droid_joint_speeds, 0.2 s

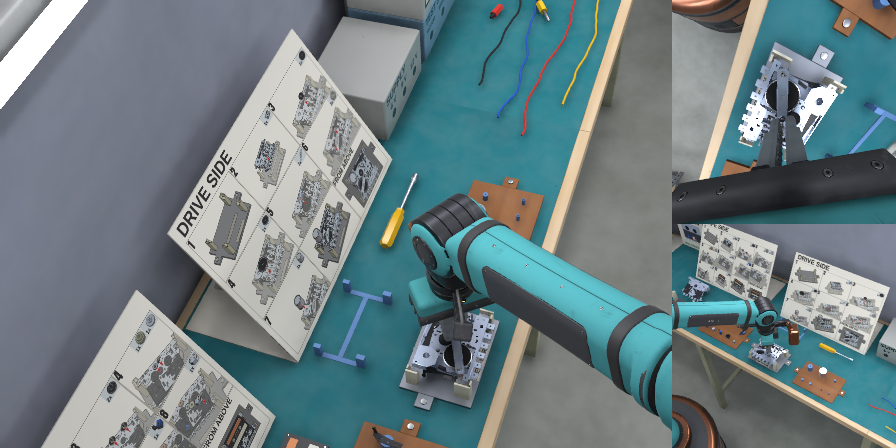R joints 16 -2 114 0 68 17, 594 -153 846, 0 0 -100, 55 83 1, 6. Camera 178 419 2014, 45 -42 -79, -77 -63 -10

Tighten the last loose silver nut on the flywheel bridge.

[0.02, -0.01, 0.01, -0.01, 0.03, 2.09, 0.95]
